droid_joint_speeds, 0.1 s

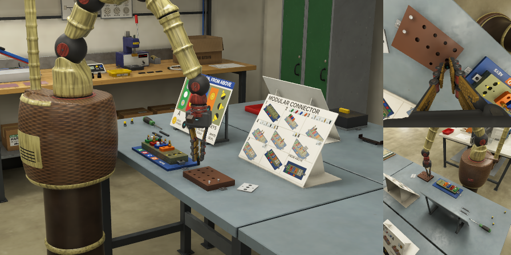R joints 65 27 42 85 0 25 -89, 259 -497 81, 0 0 -100, -40 92 0, 12. Torso joints 413. Base. Camera -1179 -1857 725, 69 67 -26, 70 -72 0

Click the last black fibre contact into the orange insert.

[-0.22, -0.45, 0.09, 0.44, 0.00, -0.08, 0.22, 0.95, 0.000, 0.000, 0.000, 0.00]
